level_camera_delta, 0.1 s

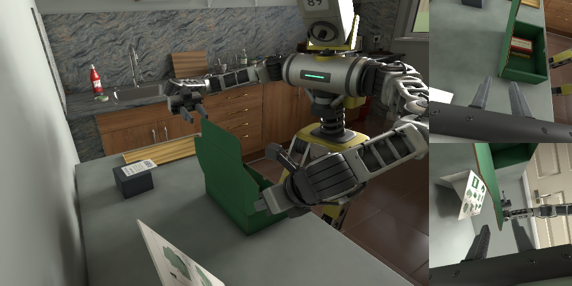R -68 269 774, 47 26 -84, 87 0 48, 40. L 97 375 473, -34 71 62, 88 0 48, 32. Base. Camera 549, -2 42 91, 100 6 0

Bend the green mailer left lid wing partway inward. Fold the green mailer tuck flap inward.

R502501496500500500496 L497503506 B500500500
